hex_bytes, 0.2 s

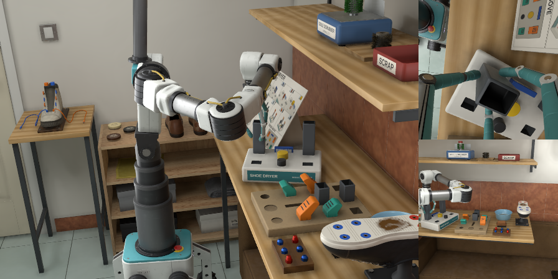R 140 755 1857, 6 99 13, 98 -3 -20, 38, tips 0 -21 198, 24 14 200, -23 15 199. Base. Camera 888, -2 38 92, 100 5 0

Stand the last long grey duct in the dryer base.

7FE8027EF800800800C3A8007E78028138168027F2804801800800800
